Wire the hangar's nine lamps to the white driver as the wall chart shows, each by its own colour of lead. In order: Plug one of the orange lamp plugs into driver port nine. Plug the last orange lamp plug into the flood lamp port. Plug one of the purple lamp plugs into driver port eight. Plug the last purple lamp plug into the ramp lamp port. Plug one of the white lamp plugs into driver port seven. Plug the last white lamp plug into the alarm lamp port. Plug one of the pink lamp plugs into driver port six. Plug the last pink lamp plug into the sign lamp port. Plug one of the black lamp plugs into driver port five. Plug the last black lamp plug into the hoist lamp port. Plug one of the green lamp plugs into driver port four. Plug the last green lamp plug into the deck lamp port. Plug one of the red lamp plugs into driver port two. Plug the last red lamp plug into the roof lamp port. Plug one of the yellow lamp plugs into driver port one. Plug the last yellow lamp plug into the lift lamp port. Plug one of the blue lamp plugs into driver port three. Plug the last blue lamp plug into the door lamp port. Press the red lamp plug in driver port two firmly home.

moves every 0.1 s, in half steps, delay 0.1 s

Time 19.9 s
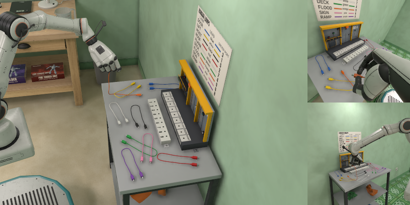C540 R462753627529592526560503420000t524552654i527579657m509564589r485561579l469559572e369658555

R501396494505480497500
R501398496505480497500
R501402496505480495500
R501402496504480493500
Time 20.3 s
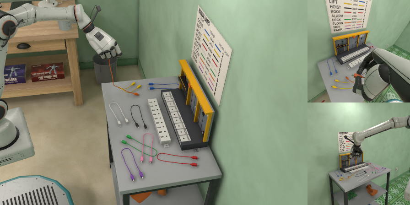C540 R462731627526591533572504431000t524552654i527579657m509564589r485561579l469559572e362650543

R501406496504482493500
R499420496503484495500
R499432496503486495500t502513494i502487492
R501442496504490493500t502508496i501491495r500501499
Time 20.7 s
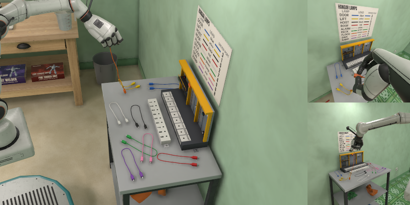C540 R462712627526589538581502442000t524552654i527579657m509564589r485561579l469559572e357646535

R500466498t501507497i500493496m500500499
R498490498500498498500i501493496
R498498498t501507497
Rm500500501
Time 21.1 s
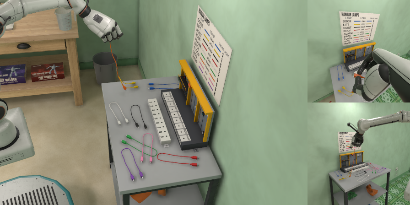C540 R462707627526588540583500445000t525551654i526579657m509564588r486561579l469559572e355644532

hold
hold
hold
hold
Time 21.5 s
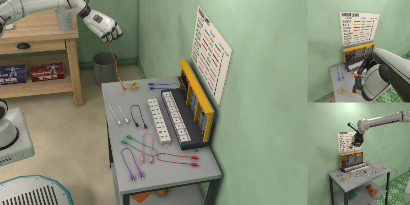C540 R462706627527588540583500445000t525551654i526579657m509564589r486561579l469559572e355644532

hold
hold
hold
hold
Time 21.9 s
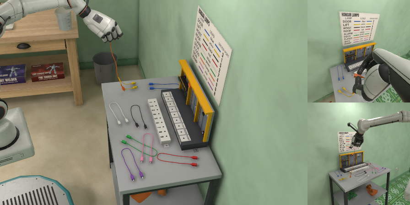C540 R462706627527588540583500445000t525551654i526579657m509564589r486561579l469559572e355644532

hold
hold
hold
hold
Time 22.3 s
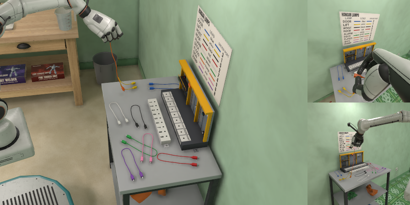C540 R462706627527588540583500445000t525551654i526579657m509564589r486561579l469559572e355644532

hold
hold
R497480497
R495460497
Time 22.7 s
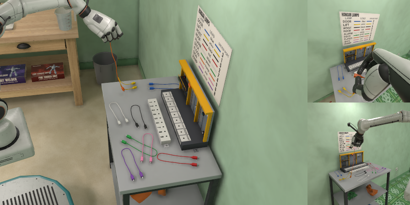C540 R462706627527588540583500445000t525551654i526579657m509564589r486561579l469559572e355644532

R493446494
R491444494
R491442496
R491442496
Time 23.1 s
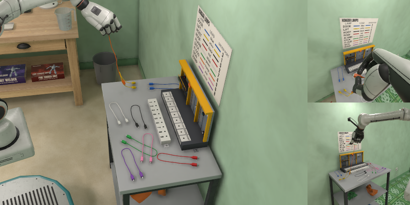C540 R461695627527588540583500445000t525551654i526579657m509564589r486561579l469559572e354644531

R493446496
R493452494
R495458495
R495466495500500498500
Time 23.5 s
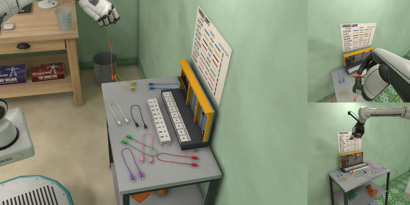C540 R459684626527588540583500445000t525551654i526579657m509564589r486561579l469559572e354644530

R497478497
hold
hold
hold
